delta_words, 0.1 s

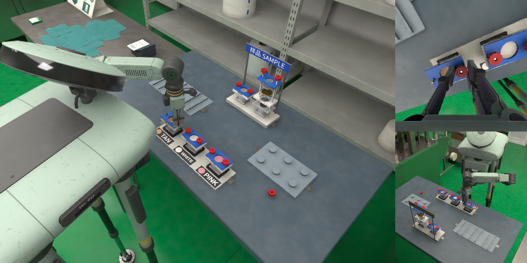R -85 802 815, 0 100 0, 32 0 -95, 26. Base. Camera 899, 0 73 68, 100 0 0

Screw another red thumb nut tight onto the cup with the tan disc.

R right 0 tipaway 0 close 10
